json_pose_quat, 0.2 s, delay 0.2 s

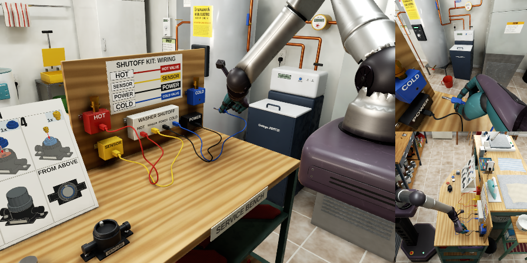R 604 -208 140, 63 -1 -77, -2 -100 0, 2, tips 15 33 124, 16 57 126, 7 44 65, -10 41 58, -21 40 53. Base. Camera -41 624 467, 64 -68 -37, -72 -69 2
{"arm": {"position": [0.604, -0.208, 0.140], "rotation": [0.002, 0.941, -0.012, 0.337], "gripper": 0.002, "thumb": [0.015, 0.033, 0.124], "index": [0.016, 0.057, 0.126], "middle": [0.007, 0.044, 0.065], "ring": [-0.010, 0.041, 0.058], "little": [-0.021, 0.040, 0.053]}, "base": [0.000, 0.000, 0.000]}

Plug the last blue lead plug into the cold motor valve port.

{"arm": {"position": [0.665, -0.205, 0.162], "rotation": [0.004, 0.942, -0.018, 0.336], "gripper": 0.000, "thumb": [0.016, 0.041, 0.122], "index": [0.017, 0.049, 0.123], "middle": [0.007, 0.045, 0.063], "ring": [-0.010, 0.042, 0.057], "little": [-0.021, 0.041, 0.051]}}
